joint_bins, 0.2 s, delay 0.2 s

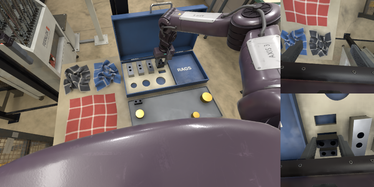R joints 91 29 -116 63 -67 12 126, 590 -245 53, 0 0 -100, -1 100 0, 46. L joints -18 135 27 105 -79 41 127, 444 343 356, 0 0 -100, 0 100 0, 110. Torso joints 767. Base. Head -11 63. Camera 118 -12 637, 44 -9 -89, -20 -98 0

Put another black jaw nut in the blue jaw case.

126 128 128 128 130 126 128 85 128 128 128 128 128 128 128 255 128 128 128 128 128 128
